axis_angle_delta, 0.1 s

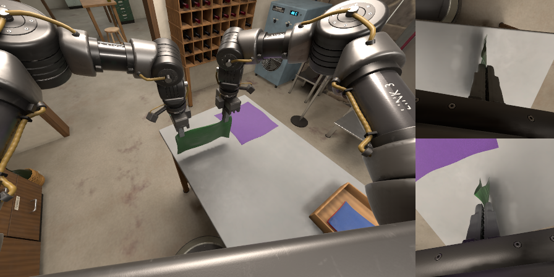R 595 -140 169, 0 0 -100, -95 -31 0, 2. L 535 48 168, 1 0 -100, 95 30 1, 2. Base. Camera 127 -9 619, 63 -7 -77, -12 -99 0

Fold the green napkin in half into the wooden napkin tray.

right position: -4.1 -0.8 1.9; rotation: 0.01 0.07 -1.00 4.4; gripper: 0.0
left position: -2.7 -0.3 1.9; rotation: 0.01 0.14 -0.99 4.0; gripper: 0.1
base: 0.0 0.0 0.0
